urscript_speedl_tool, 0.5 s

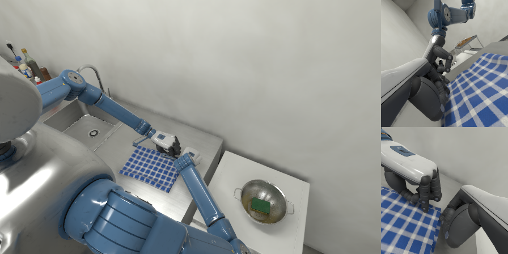R -3 1067 718, -17 98 13, 45 -4 89, 0, tips 30 62 114, 24 68 177, 9 62 106, -14 57 94, -31 55 85. L -62 1069 756, 45 87 -23, -77 50 39, 0, tips 30 -62 114, 25 -66 176, 9 -62 105, -15 -58 94, -31 -55 85. Camera 1149, 2 72 69, 100 -3 0

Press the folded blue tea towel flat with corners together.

speedl(in_tool([0.001, 0.010, 0.010, 0.01, 0.01, 0.00]), a=5) # right
rq_move(255) # right
set_thumb([0.000, 0.000, 0.000]) # right
set_index([0.001, 0.002, 0.000]) # right
set_middle([0.000, 0.000, 0.000]) # right
set_ring([0.000, 0.000, 0.000]) # right
set_little([0.000, 0.000, 0.000]) # right
speedl(in_tool([0.000, 0.000, 0.000, 0.00, 0.00, 0.00]), a=5) # left
rq_move(254) # left
set_thumb([0.000, 0.000, 0.000]) # left
set_index([0.001, -0.004, 0.001]) # left
set_middle([0.000, 0.000, 0.000]) # left
set_ring([0.000, 0.000, 0.000]) # left
set_little([0.000, 0.000, 0.000]) # left
